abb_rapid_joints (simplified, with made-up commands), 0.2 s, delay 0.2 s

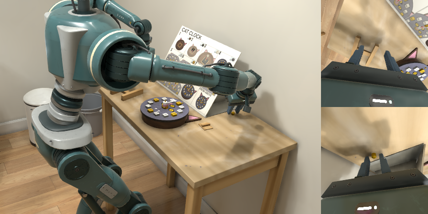R joints 80 31 -102 59 -65 53 -56, 606 -158 800, 13 44 -89, -96 28 0, 28. L joints 104 55 -116 124 -91 74 -88, 367 214 879, -1 0 -100, 42 -91 0, 60. Torso joints 359. Base. Camera -382 -1105 1519, 48 74 -47, 85 -53 4
T_ROB_R: MoveAbsJ [80.3,30.7,-102.4,59.2,-64.9,53.0,-55.8], v10, fine, tool0;
T_ROB_R: g_MoveTo 27.9;
T_ROB_L: MoveAbsJ [104.2,54.8,-116.2,123.9,-90.8,73.5,-87.8], v10, fine, tool0;
T_ROB_L: g_MoveTo 59.9;
Set_torso [358.9];
Set_base [0.0,0.0,0.0];

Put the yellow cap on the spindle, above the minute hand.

T_ROB_R: MoveAbsJ [80.0,30.3,-102.4,58.7,-64.9,52.9,-56.0], v10, fine, tool0;
T_ROB_R: g_MoveTo 0.0;
